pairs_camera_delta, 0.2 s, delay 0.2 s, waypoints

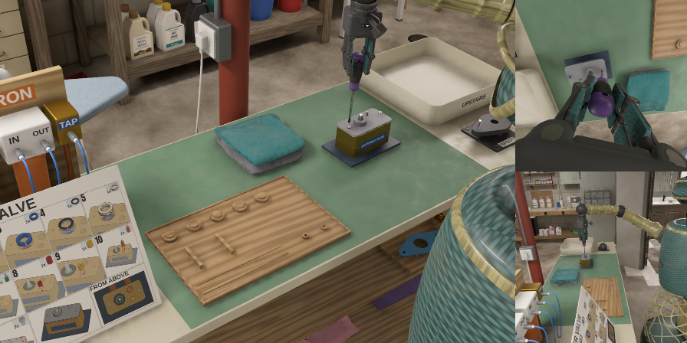R 246 -267 1647, -2 78 63, -99 9 -13, 31. Base. Camera 1043, 3 -80 -60

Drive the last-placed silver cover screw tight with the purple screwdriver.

position x=+2 y=+12 z=+4 rotation rx=+0.0 ry=+0.7 rz=+0.2 grip=-9 | base forward=+0 left=+0 turn_left=+0.0
